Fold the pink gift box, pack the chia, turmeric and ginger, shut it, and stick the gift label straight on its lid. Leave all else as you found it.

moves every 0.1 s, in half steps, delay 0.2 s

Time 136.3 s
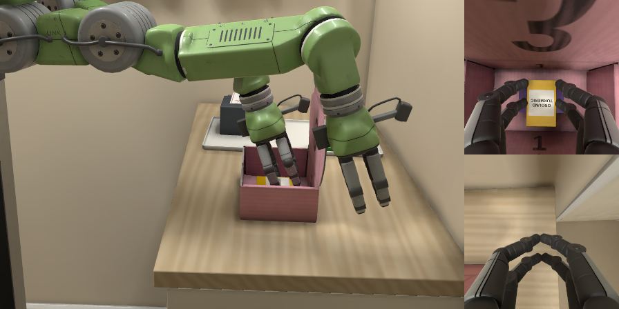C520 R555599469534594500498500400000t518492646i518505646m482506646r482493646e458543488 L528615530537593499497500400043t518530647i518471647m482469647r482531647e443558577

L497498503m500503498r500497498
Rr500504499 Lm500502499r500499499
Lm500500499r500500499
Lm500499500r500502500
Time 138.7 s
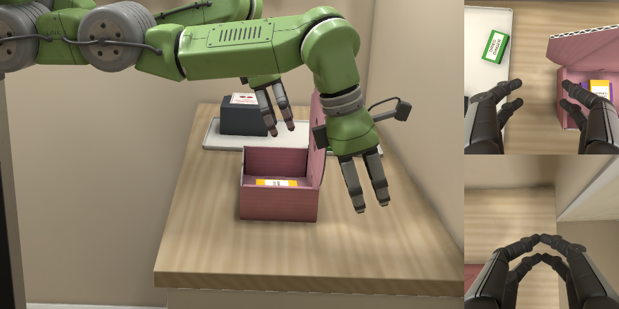C520 R555599469534594500498500400000t518492646i518505646m482506646r482493646e458543488 L528599572538593498495500400064t518540647i518460647m482461647r482540647e432557593

Rm500496499 L582522568500518500500
L590524564501522499500
L592524563501522499500
L592524563500522497500
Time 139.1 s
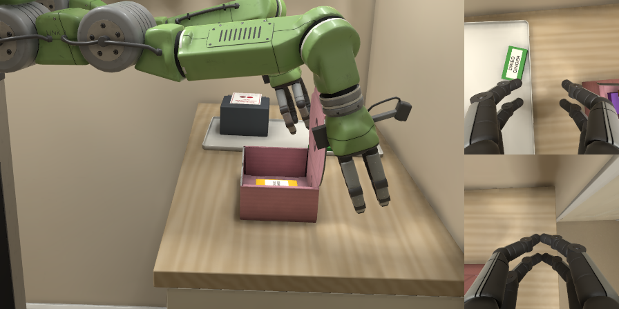C520 R555599469534594500498500400000t518492646i518505646m482507646r482494646e458543488 L543603588536593493484499401064t518540647i518460647m482461647r482540647e441557597

L586522558500520497500
L554512536500514497500
hold
hold
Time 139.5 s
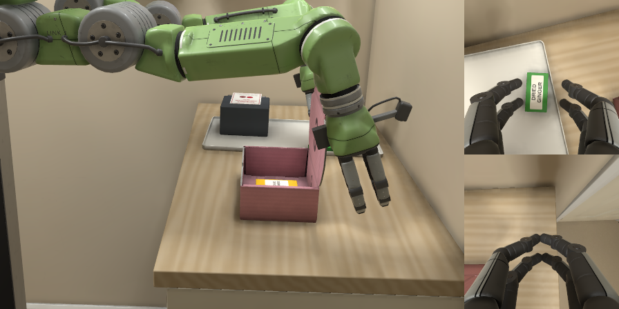C520 R555599469534594499498500400000t518492646i518505646m482507646r482494646e458543488 L561609600535593488469499405064t518540647i518460647m482461647r482540647e460554602

L496498496
L497504497
L501530499
L503552500
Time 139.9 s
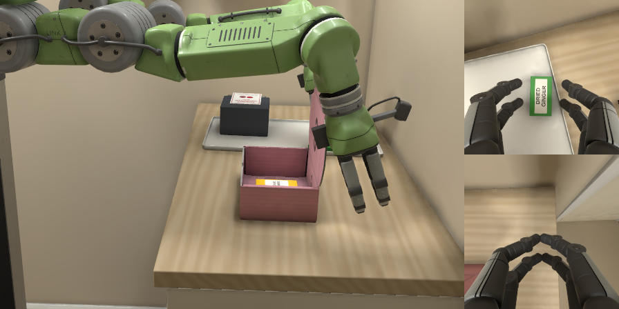C520 R555599469534594500498500400000t518492646i518505646m482507646r482494646e458543488 L562609601536593488468500405064t518540647i518460647m482461647r482540647e462553603

L505544510
L508518521
L505508524
L504510520
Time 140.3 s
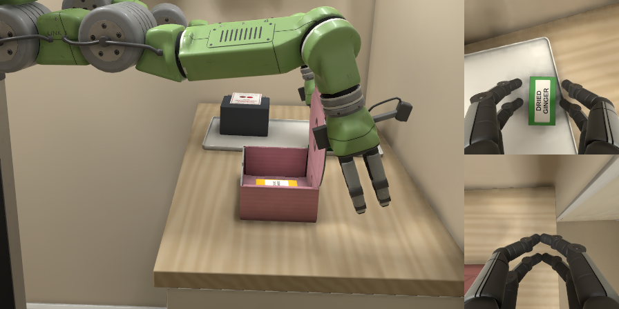C520 R555599469534594500498500400000t518492646i518505646m482507646r482494646e458543488 L563617602535593488468500405064t518540647i518460647m482461647r482540647e463555603

L500510511
Rr500503498
hold
Lm500499500
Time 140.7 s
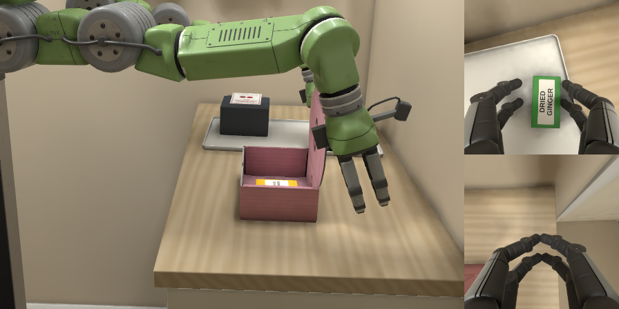C520 R555599469534594500498500400000t518492646i518505646m482507646r482494646e458543488 L564619605536593487468500405064t518540647i518460647m482461647r482541647e465555605

Rr500503499 Lt500497500i500503500m500503500r500497500
Lt500492500i500508500m500508500r500492500
Lt500488500i500512500m500512500r500488500
Lt500495500i500506500m500506500r500488500
L497500500t500495500i500505500m500505500r500494500
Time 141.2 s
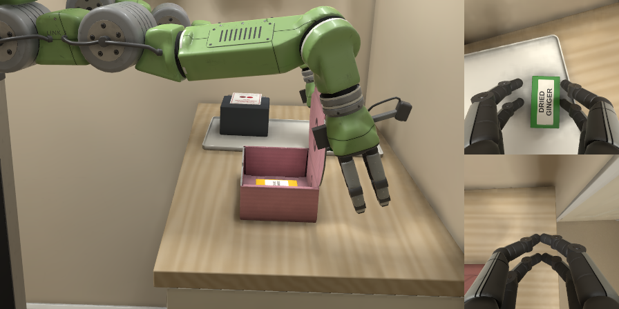C520 R555599469534594500498500400000t518492646i518505646m482506646r482493646e458543488 L564619605536593488468500405057t518536647i518463647m482463647r482539647e465555605

Lt500497499m500503499r500497499
Lt500494498i500507498m500509498r500492498
Rt500503499 Lt500492498i500511497m500514497r500487497
Lt500493498i500511497m500515497r500485497
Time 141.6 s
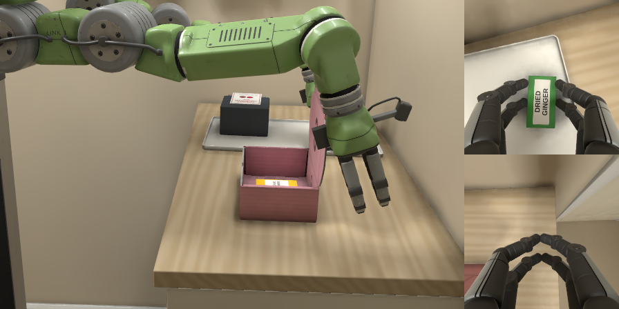C520 R555599469534594500498500400000t518492646i518505646m482506646r482493646e458543488 L564619605536593488468500405041t518528647i518471647m482469647r482532647e465555605

hold
Lt500506502i500493502m500503500r500494500
Li500491503r500493500
Lr500492500
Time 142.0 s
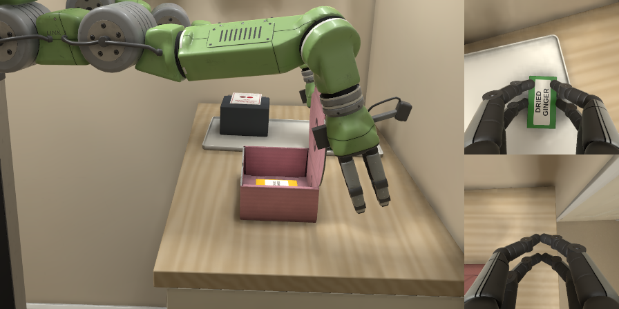C520 R555599469534594500498500400000t518492646i518505646m482506646r482493646e458543488 L564619605536593488468500405022t518520644i518482644m482471646r482532647e465555605

Lm500505500r500491499
Rt500502499
L499496501m500507499r500490498
L496474499r500489498e501498499
L490448493500498500500m500508499r500489498e491496495
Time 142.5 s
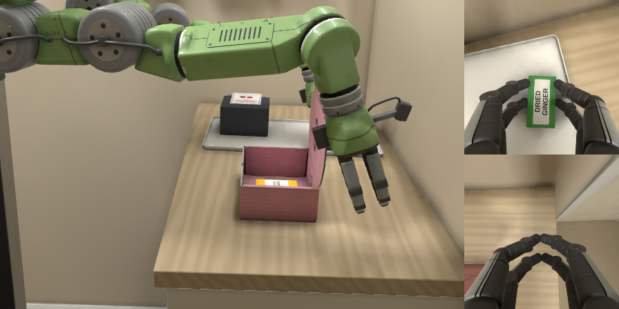C520 R555599469534594500498500400000t518492646i518505646m482506646r482493646e458543488 L564619605536593488468500405037t518527647i518474646m482469647r482531648e465555605

L462442473500492500500m500509498r500488497
L432456450500486500500m500510498
L413466435500482500500m500511498r500488497
L410466433500480500500m500512497r500488497
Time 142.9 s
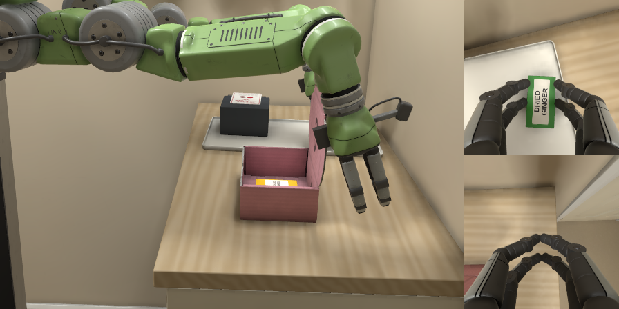C520 R555599469534594499498500400000t518492646i518505646m482506646r482493646e458543488 L561611603536593489470500405037t518527647i518474647m482469648r482530647e461555603

L410468433499480501500m500513497
L411470431500480503500m500514497r500487497
L419474428500482503500m500515496
L429478421499484501500r500486497
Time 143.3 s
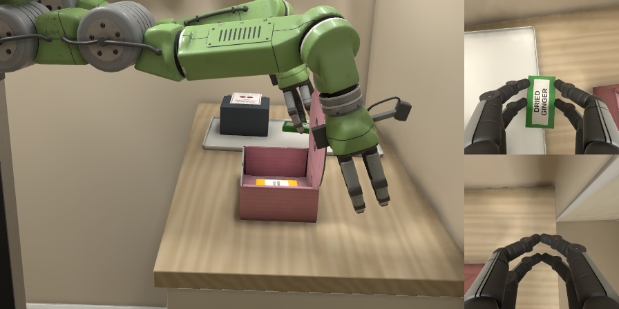C520 R555599469534594500498500400000t518492646i518505646m482506646r482493646e458543488 L543604590538592494483500401037t518527647i518474647m482469647r482529647e443558598

L449484411499488501500m500516496
Re503498500 L465488402499492501500m500517496r500485496e499502477
L482494393
L493500387m500518496r500484496
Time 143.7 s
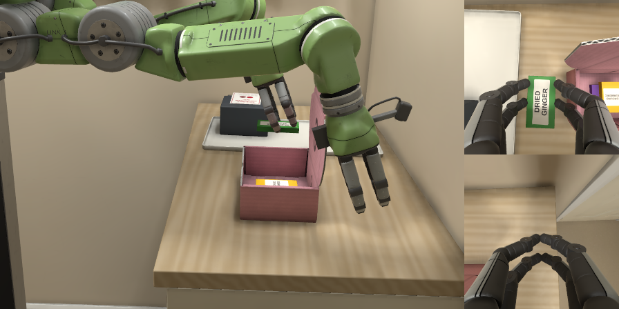C520 R555599469534594500498500400000t518492646i518505646m482506646r482493646e458543488 L529599574538592498495500400037t518527647i518474647m482469647r482530647e432557594

L498498384m500518495
L497498385m500519495r500483495
L496498387m500520495
Rr500504498 L495498394r500482495
